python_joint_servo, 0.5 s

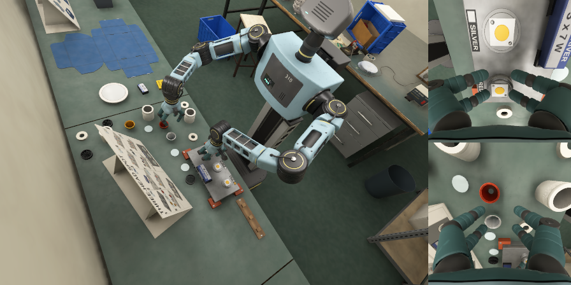R joints 54 32 -55 85 -122 99 41, 525 -179 102, 1 0 -100, -100 -1 -1, 46, tips 19 -31 131, 19 31 131, -19 31 131, -19 -31 131. L joints 80 25 -106 99 -103 72 78, 419 57 43, 0 0 -100, 100 1 0, 29, tips 19 23 109, 19 -23 109, -19 -23 109, -19 22 109. Torso joints 730. Base. Camera 801 388 944, -41 -36 -84, -85 50 19
right.servo_j([0.940, 0.556, -0.958, 1.490, -2.125, 1.731, 0.714])
right.gripper.move(0.046)
right.move_thumb(0.019, -0.031, 0.131)
right.move_index(0.019, 0.031, 0.131)
right.move_middle(-0.019, 0.031, 0.131)
right.move_ring(-0.019, -0.031, 0.131)
left.servo_j([1.402, 0.443, -1.856, 1.730, -1.796, 1.249, 1.357])
left.gripper.move(0.029)
left.move_thumb(0.019, 0.023, 0.109)
left.move_index(0.019, -0.023, 0.109)
left.move_middle(-0.019, -0.023, 0.109)
left.move_ring(-0.019, 0.022, 0.109)
torso.move(0.730)
base.move(0.000, 0.000, 0.000)

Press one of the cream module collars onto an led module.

right.move_thumb(0.019, -0.032, 0.131)
left.servo_j([1.478, 0.476, -1.797, 1.802, -1.724, 1.331, 1.365])
left.gripper.move(0.030)
left.move_ring(-0.019, 0.023, 0.109)
